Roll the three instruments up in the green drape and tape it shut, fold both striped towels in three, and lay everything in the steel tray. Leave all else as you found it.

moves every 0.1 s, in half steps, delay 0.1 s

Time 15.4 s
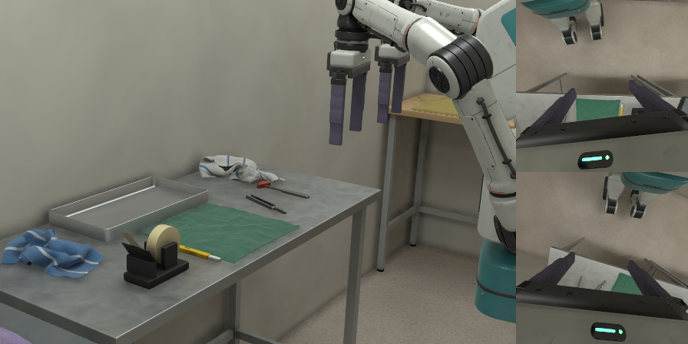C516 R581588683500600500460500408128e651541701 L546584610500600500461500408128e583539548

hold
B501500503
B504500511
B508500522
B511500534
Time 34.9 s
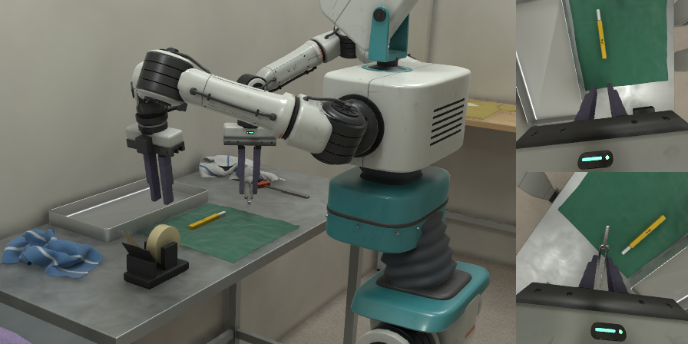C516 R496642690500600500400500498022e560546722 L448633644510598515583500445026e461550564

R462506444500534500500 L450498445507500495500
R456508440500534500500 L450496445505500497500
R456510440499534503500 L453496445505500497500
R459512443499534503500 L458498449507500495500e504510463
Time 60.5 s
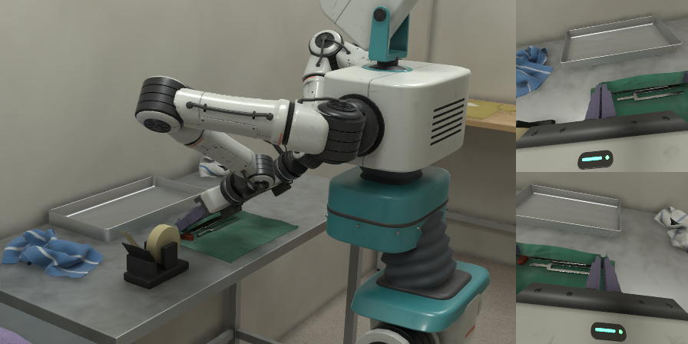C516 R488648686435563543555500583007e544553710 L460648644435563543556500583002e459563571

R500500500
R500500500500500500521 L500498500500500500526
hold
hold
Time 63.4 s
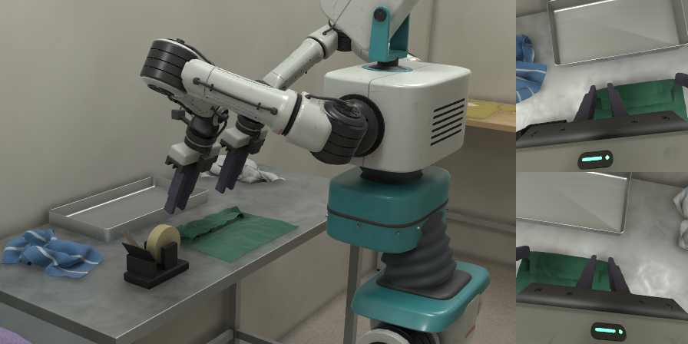C516 R482639689469593521556500583028e555541715 L455639649469593521556500583028e462546568

R477512513485500479540 L481512518484500477500
R478520510481500472540 L482520517481500472500
R485524506481500472540 L489524512484500472500
R494530499484500477530 L499528506486500476500
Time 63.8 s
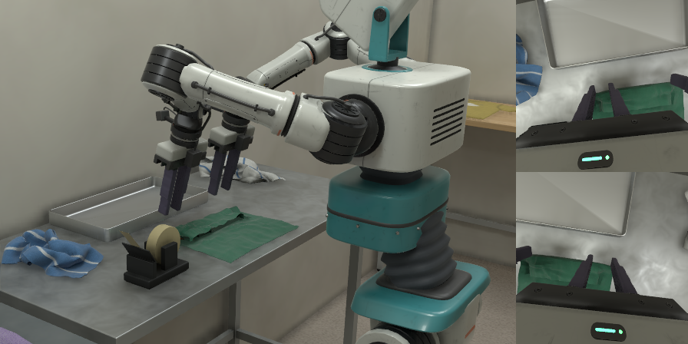C516 R478642691483598511556500583055e552547715 L452642652483598511556501583032e461550574

R502534496488500482500 L504532499486500480500
R509530496491500487500 L508530494491500487500
R513524491494500492500 L513524491494500492500
R520512486 L520512486
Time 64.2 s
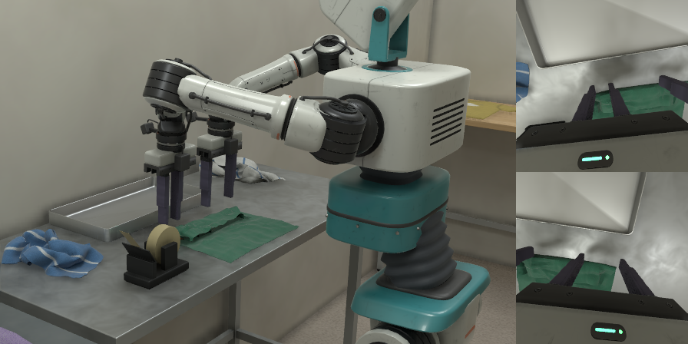C516 R478649691498600501556500583085e547556714 L452649652498600501556500583032e461557580

R523504484 L523504484
R524500486500500500500 L524500481
R526500485 L525502483
R526500482 L525502483e500488490
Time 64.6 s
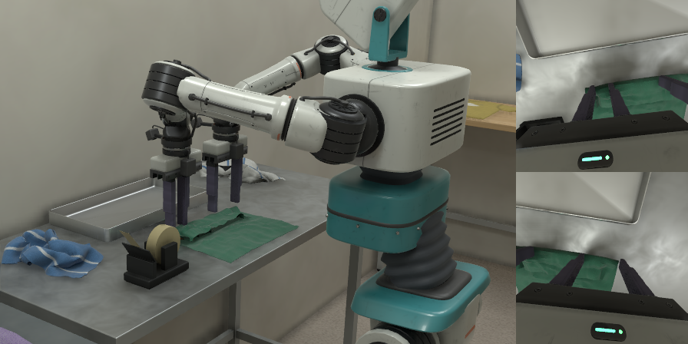C516 R483650688500600500556500583085e548556715 L457650648500600500556500583032e461557578

R528502481 L526502482
R528504481 L528502481
R529504482 L530502480
R529502482e506486501 L528502481
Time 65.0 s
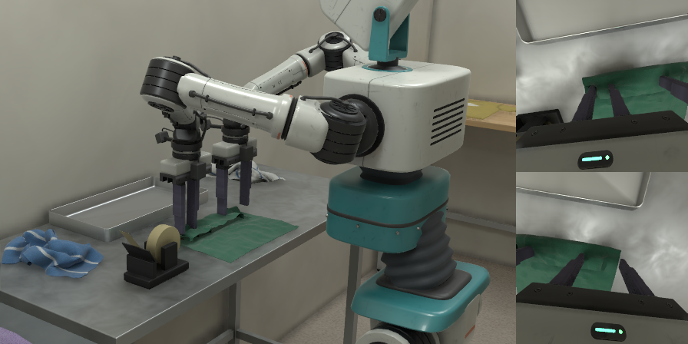C516 R489651683500600500556500583085e550554716 L463651645500600500556500583032e460554575

R530500480 L530502480
R539494476 L537496472
R548490474 L543488463
R549484476 L540484463
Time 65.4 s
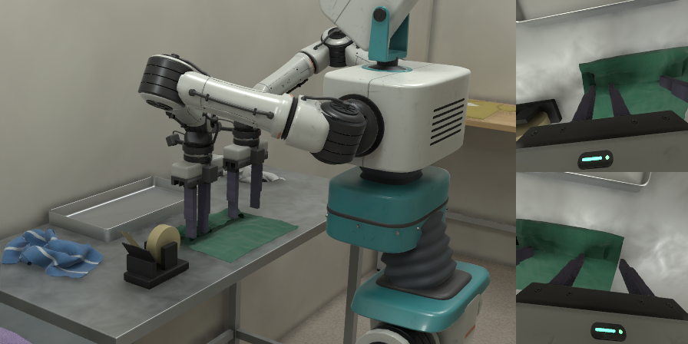C516 R497651679500600500556500583085e552550717 L470651639500600500556500583032e460553571

R544482479 L535484466
R535486483 L528484474
R525490490 L519488482
R514494495 L510494490
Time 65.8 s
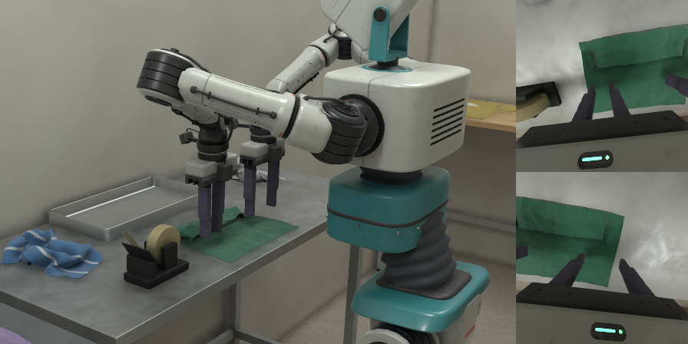C516 R506647674500600500556500583085e556546719 L478647632499600500556500583032e461550565

hold
hold
hold
R501498502499486503460 L498500497502514499496e500496490
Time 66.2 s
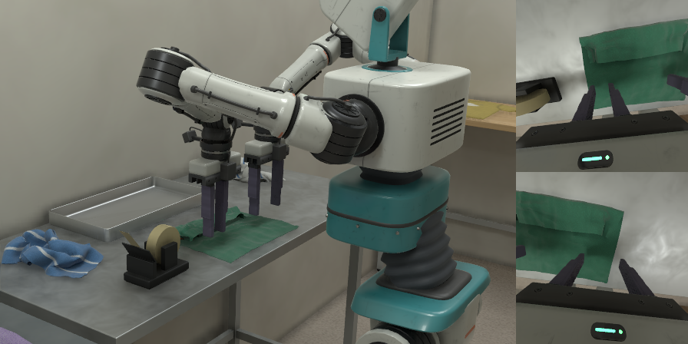C516 R508646674500600500556500583085e557545719 L479646631500600500555500583032e461549564

R505498504496470505460 L496498491506530498500
R509496506494454509460 L495494486511544498500
R513494505492442510500 L496494483513556498500
R515494504491438511460e543508531 L498494482515562497500
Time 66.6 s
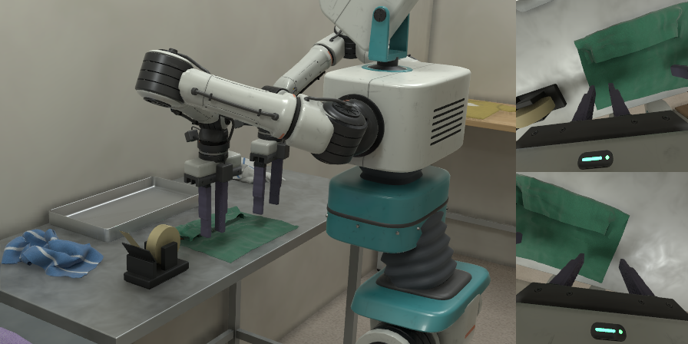C516 R509646674496600497537504593082e561546723 L479646629501600505572496570032e461550558

R517496503492438513468 L500496483515564497500
R516498501493438512500 L503498483513564498500
R514498500495436511500 L503498483512564499500
R516498499499436513500 L504500485512564504500e508508466
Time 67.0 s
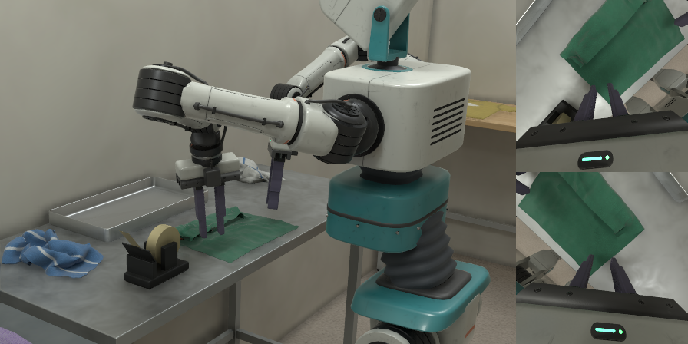C516 R513645675491599488489511599031e571549730 L479645625508599514596489527028e462554546

R518500498502438513500 L506500484512562507500
R518500495502438513500 L509498484511562509500
R518500495503436515500 L510500483511564509500
R517502493505436514500e517504508 L510502486510564508500
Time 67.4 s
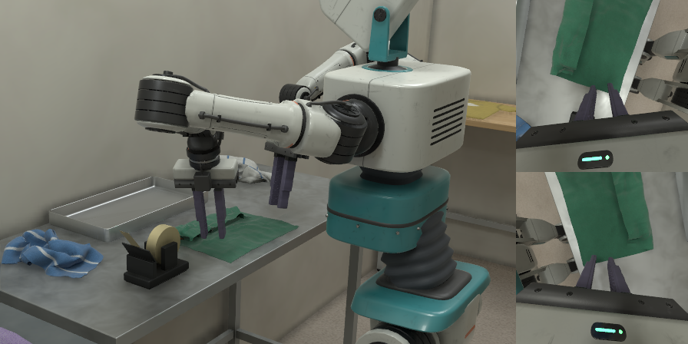C516 R516645674488598483443507582028e577552733 L480645622511598518597493479028e463557538

R516502491505438511500e509500503 L512502489508564509500
R513502491508438509500 L513502491505562511500
R512504489510436508500 L513504491503562512500e498496508
R510506486512436507500 L513506494502564513500e495492518
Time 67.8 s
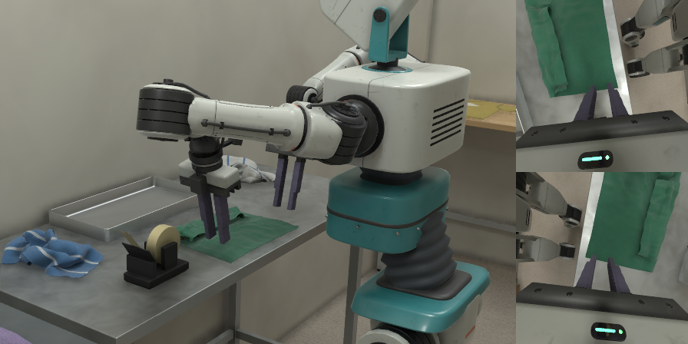C516 R520645673488597481411498545028e579553734 L483645619513597519576502435028e464559535

R510508486513438505500 L514508495503564515500e495494518
R508508487513438505500 L514510495502562513500
R508508487512436507500 L514508495500562514500
R508510487512436504500 L512510497497564514500
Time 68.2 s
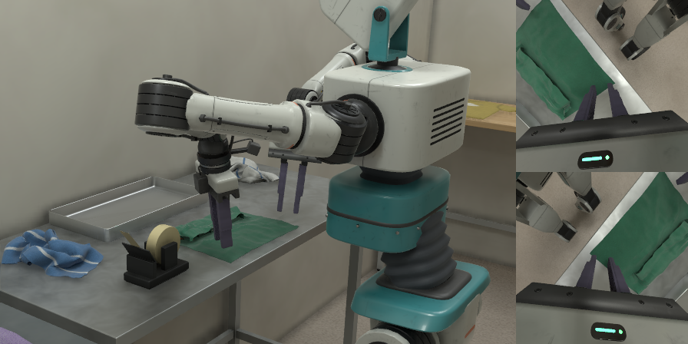C516 R522646670491599486400491498028e574553732 L486647618510598515536510407028e463558538

R508512490512438499500e466494482 L509510496493564512500
R506512491513438498500 L509512496492562510500
R506512491513438498500 L509512496492562510500
R506512491511442498500 L511512498494558509500e494492538
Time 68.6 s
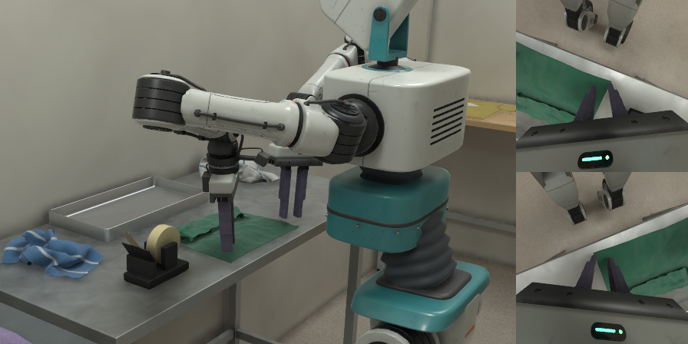C516 R524649667496600492414492450028e567552729 L488649617506600507487507401028e461557545

R504512495511450498500 L509512499496550508500e497490534
R502510496508460497500 L504510499496538508500
R502506496506472498500 L503506498496528505500
R502504496503486501500 L502504499498516501500
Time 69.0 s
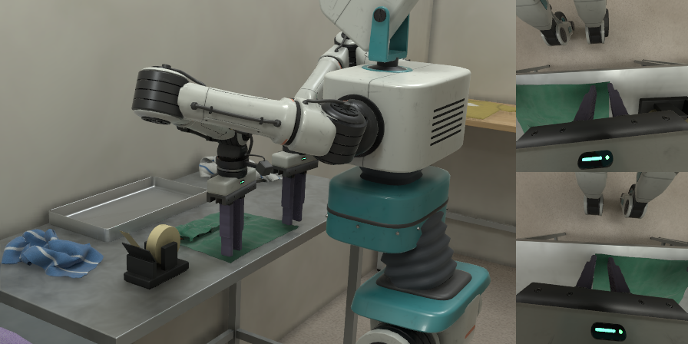C516 R525652666500600499439499420028e561553725 L490652616501600501450501413028e460555553

L500502500500504500500
R500500500
hold
hold
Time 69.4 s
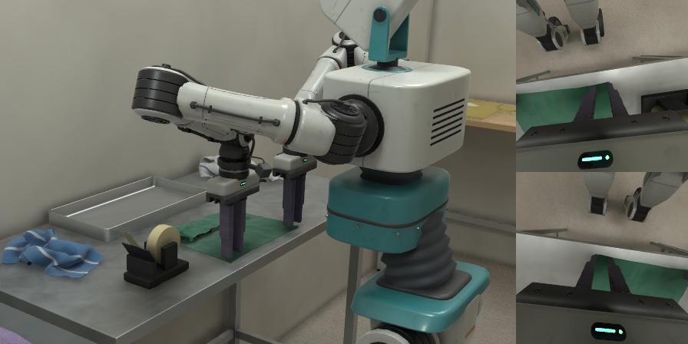C516 R525652665500600500445500417028e560553724 L490652616500600500444500417028e460555554

R500502500 L500502500
R500506500 L500506500
R500510500 L500510500
R500512500 L500510500
R500512500 L500510500
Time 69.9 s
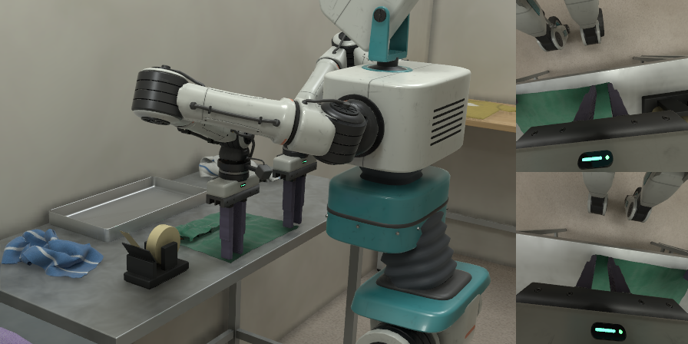C516 R525653665500600500444500417028e559554724 L490653616500600500444500417028e460556554

R500510500 L500510500
R500508500 L500508500
R500506500 L500506500
hold
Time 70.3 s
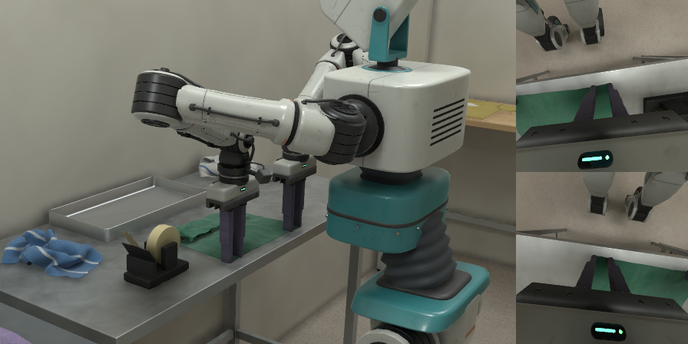C516 R525655665500600500444500417028e559555724 L490655616500600500444500417028e459557555

hold
R499502498500500500497 L501502502500500500497
R498502497 L503502505
R497502495 L505502507
R495502493499500498497 L503502505500500500497
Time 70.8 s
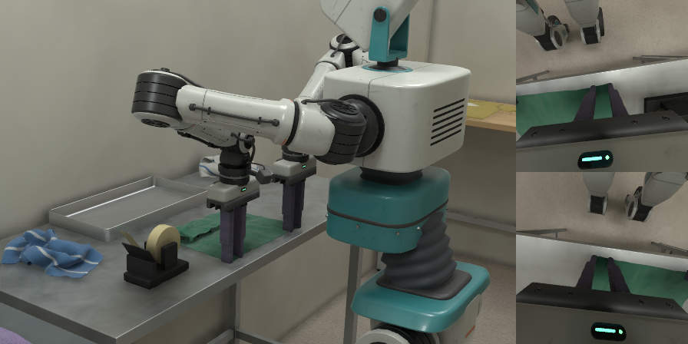C516 R525656665500600500444500417025e558555724 L490656617500600500444500417026e459557556

R495502493 L503502505
R497502495500500500497 L503502505500500500497
R497502495 L503502505
R497502495500500500497 L503502505500500500497
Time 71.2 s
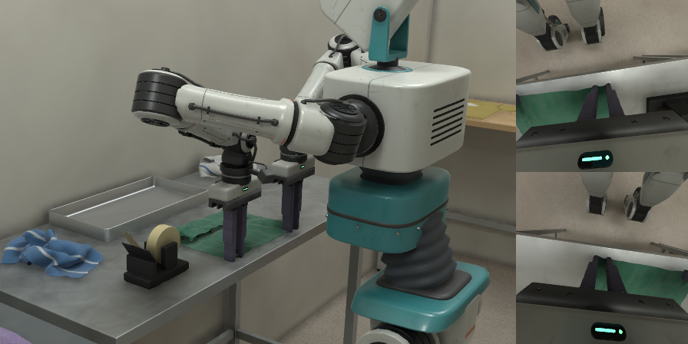C516 R524656664500600500444500417019e557556723 L491656618500600500444500417020e459557557

hold
R499502498500500500497 L501502502500500500497
hold
R500502500500500500497 L500502500500500500497
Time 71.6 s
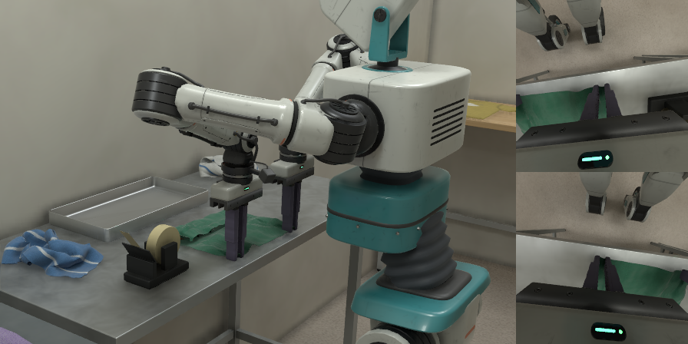C516 R523656663500600500444500417013e556556722 L492656619499600500444500417014e459557558

hold
R501502502500500500497 L500502500499500498497
hold
hold
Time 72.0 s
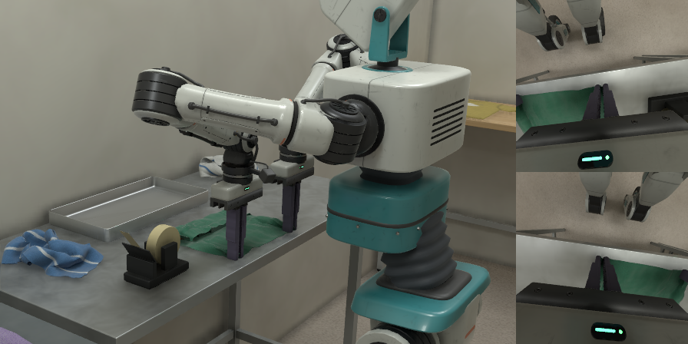C516 R523656663500600500444500417007e556556722 L492656619500600500444500417007e459557558

hold
R500502500
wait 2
R501498502496506501500 L498498501505494497500
R499492503491512504500 L498492501509488492500
R497484502486518507500e542494529 L497486502512482489500
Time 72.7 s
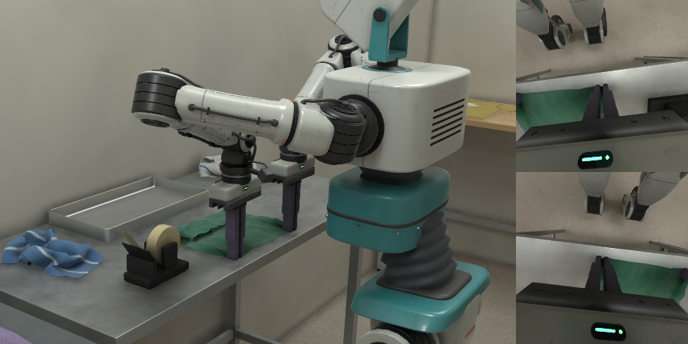C516 R523655664499600498442498419007e557556723 L491655619502600502447503415007e459558557

R493480505480522509500e550500531 L495480503515478487500
R493478505478524507500 L493478505518474483500
R492478506478526507500 L491478504516474481500
R491480504478526510500 L491480504515476483500
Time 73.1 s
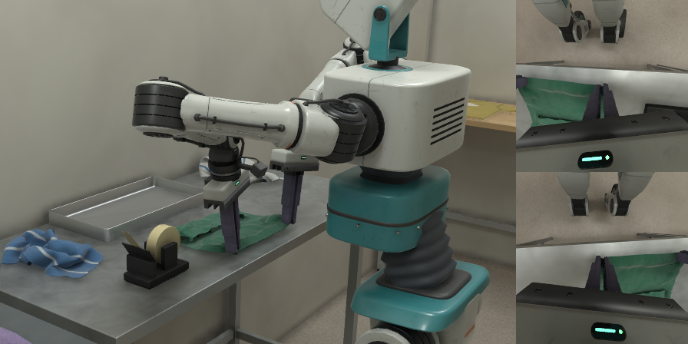C516 R522651664492599486431484429007e568556730 L490651619510599513461516409007e461559543

R490480507480524509500 L492478506516476484500
R490478510479524505500 L490478507513474484500
R490478507477526501500 L490478507509474482500
R488478508477526499500 L488478508508474480500
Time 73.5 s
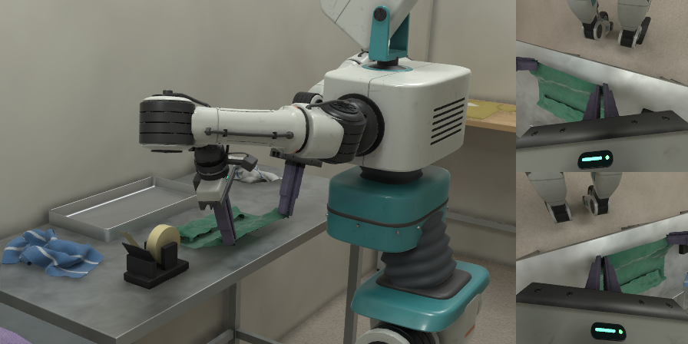C516 R519646666481594470419468450007e581559736 L488646621520594529485532406007e465563530

R488478511479524498500 L486478507507474478500
R486476512479524498500 L483478507506476477500
R485476513478526496500 L481478508504476478500
R484478516478526496500 L480478509504474478500
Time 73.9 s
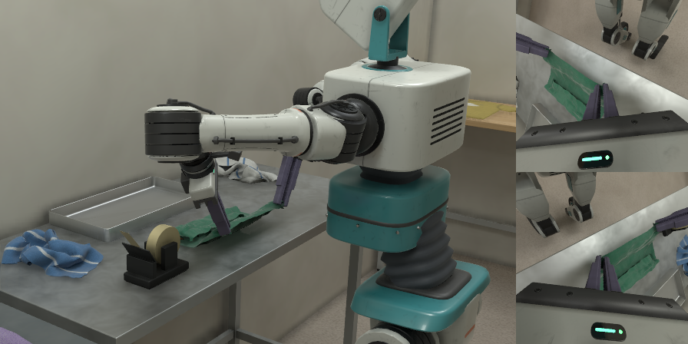C516 R516640668475587458411462473007e590562739 L485641623530587539509538408008e469565524

R482478517478526496500 L478478510505474479500
R480478514478526496500 L480476514505474479500
R480480514478526496500 L480480514504474478500
R480482514478524496500 L480482514504476478500
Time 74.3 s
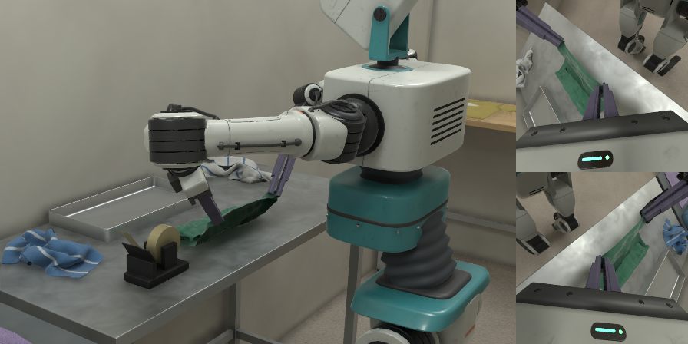C516 R512636671469580449407463498007e597565740 L481635626535580549534538414007e471566521

R477484513478524496500e518504502 L479484515504476478500
R477486513482526491500 L479486515500474478500e499494503
R477486516485526486500 L479488515493474478500
R479486515484524484500 L477486516491476480500
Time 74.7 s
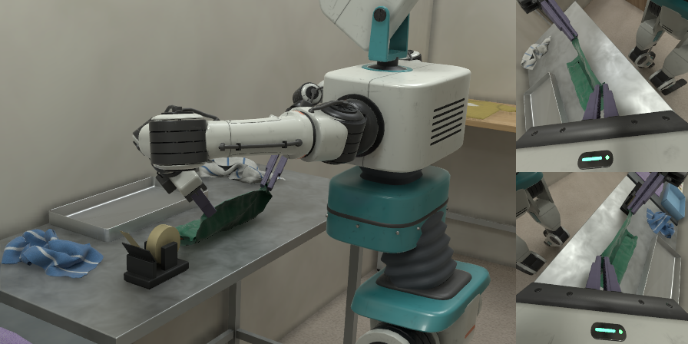C516 R507632674463574444407470522006e601566740 L476632629538573556556530423007e471567520

R477488516483524482495 L477488516491476480500
R475490517485524481500 L477490516488476479500
R475490517486524483500 L475490517488476479500
R475492517484524484500 L474490518491476480500
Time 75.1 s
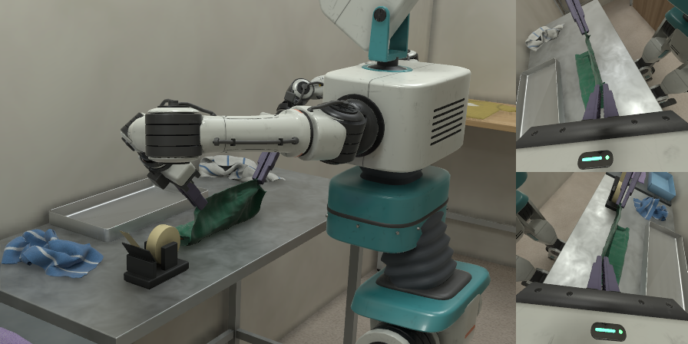C516 R502629677462572442410486542002e598566740 L471629632539572557573513433007e469565524

R472492516483524482500 L474492518491476480500
R472496516483524482500 L475496517491476480500
R475498517486526483500 L474500515491476480500
R477502516488526482500 L474502515488476479500
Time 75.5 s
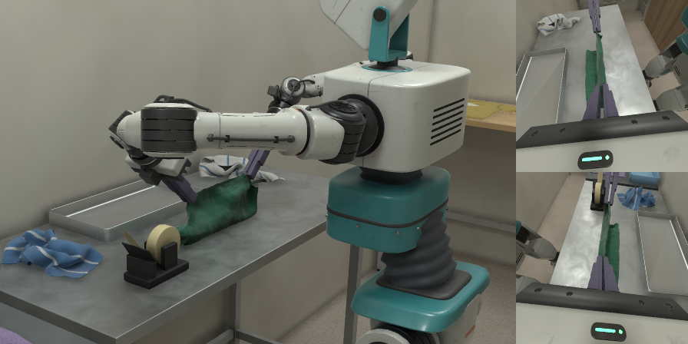C516 R496628681460570440419505559002e595566740 L465628636540570560585496448007e467564528

R475504517486524480500 L475504517486476480500
R474508518486524480500 L475508517486476480495
R475510517486524480500 L474512518486476480500
R475512517486524480500e475498495 L475514517486476480500
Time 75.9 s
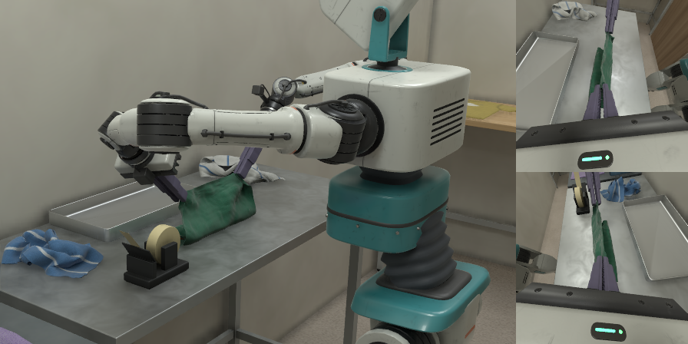C516 R491629685460569440434523571002e590565739 L459629640540569560591477466006e464564533

R475516517486524480500e474494494 L475514517486476480500
R477516516486524480500e474498494 L474514515486476480500e492492527
R477516516488524479500 L476516514486476480500e492494527
R479516515488524479500 L479516515486476483500
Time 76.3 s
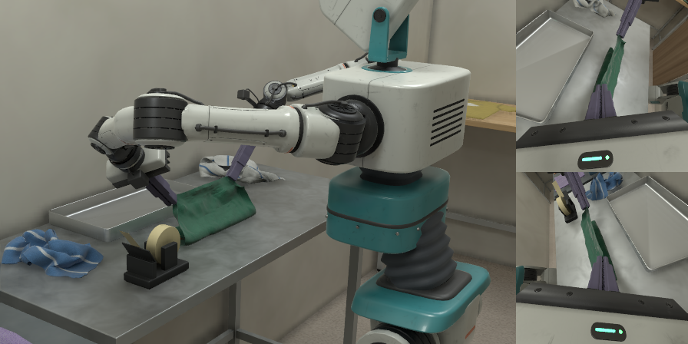C516 R485632689460569440453540578002e585565738 L454632644540569560590460486002e462563540

R480520514488524479500 L479520512485476481500
R481520515488524479500 L479520512485474481500
R481522515489524481500 L481524511485474481500
R483526514491524480500 L481526511486476483500
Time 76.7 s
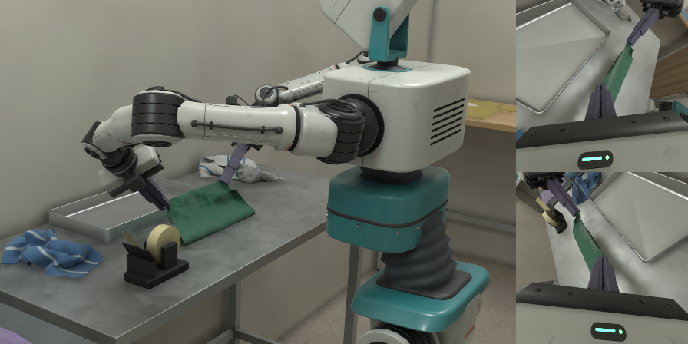C516 R481636691460570440472553580002e579566736 L450636646540570559585448505002e460564546

R483528514490526478500 L481528511486476483500
R485528513490526478500 L482528510483476482500
R486528512490524478500 L484528509483476482500
R488530511490524478500 L485528506484474484500
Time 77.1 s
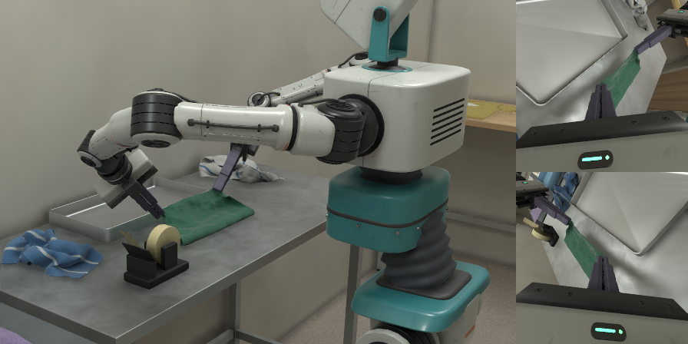C516 R477643694461572442500563578002e574567735 L446643650539571558572437529002e459565552

R490530510491524480500 L486528505484474484500
R492526510494524480500 L488526503484476484500
R494524509495522482500 L489524502487480487500
R496520508495516486500 L490520500489484491500
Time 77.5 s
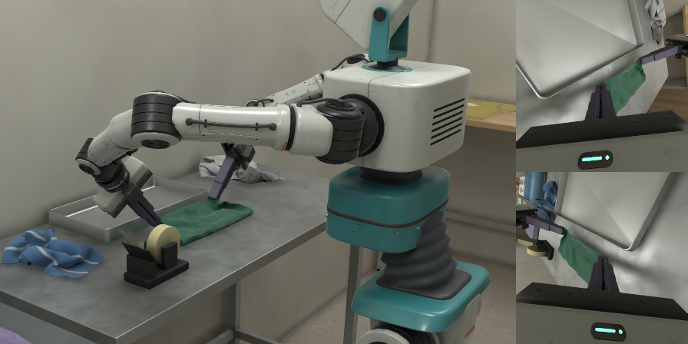C516 R474649695462573443523567571002e569569732 L444649651538573557556433548002e458567557

R500516507498512489500 L492516498491488494500e499510506
R502508506
L497502495498498501500
hold
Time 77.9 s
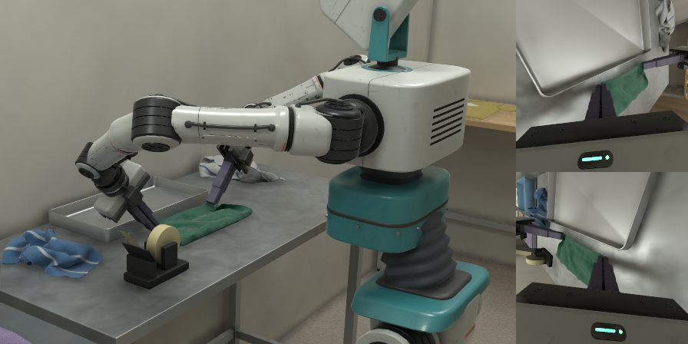C516 R474652695463574444532567567002e567570731 L443652652538574556550433555002e458569559

hold
R499500503500500500513 L496500498498500501513
R498500501 L498500501
hold
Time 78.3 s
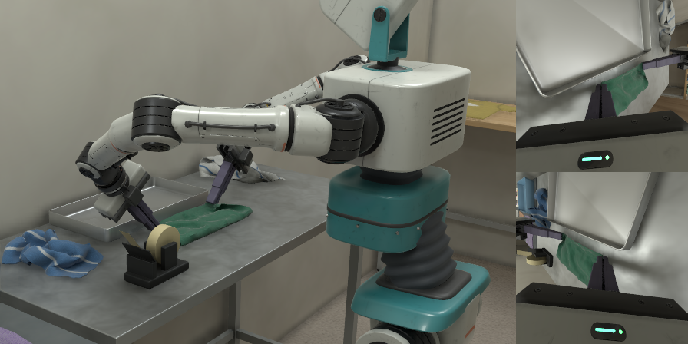C516 R473652695463574444532567567002e567570731 L443652652538574556549433556002e458569560

R501498502
hold
hold
hold
R507494510501498502500 L496494491501502502500
